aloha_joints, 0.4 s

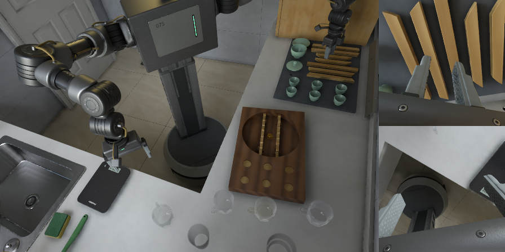R joints 121 38 -125 95 -73 22 143, 549 -343 297, 0 0 -100, 0 -100 0, 110. L joints 79 98 -102 83 -65 4 94, 254 738 108, 5 1 -100, -32 95 0, 31. Torso joints 777. Base. Camera 1067 -204 1010, -62 10 -78, 35 92 -16
[1.374, 1.714, -1.779, 1.447, -1.127, 0.077, 1.644, 0.28, 2.105, 0.661, -2.175, 1.662, -1.277, 0.390, 2.503, 1.00, 0.777, 0.000, 0.000, 0.000]

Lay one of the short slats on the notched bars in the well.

[1.317, 1.639, -1.788, 1.016, -1.161, 0.252, 1.722, 0.28, 2.105, 0.660, -2.175, 1.661, -1.277, 0.390, 2.502, 1.00, 0.777, 0.000, 0.000, 0.000]
